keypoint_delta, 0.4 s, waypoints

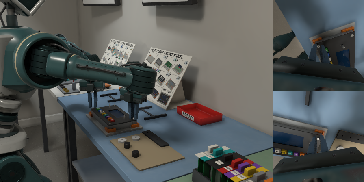R -14 453 1190, 0 100 0, 81 0 -58, 13. L -208 446 1326, 0 100 -1, 100 0 -9, 13. Base. Camera 507, 0 27 96, 100 0 0

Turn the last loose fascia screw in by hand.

R500500500495501471505501527 L499501500492500527512500473 B500500500
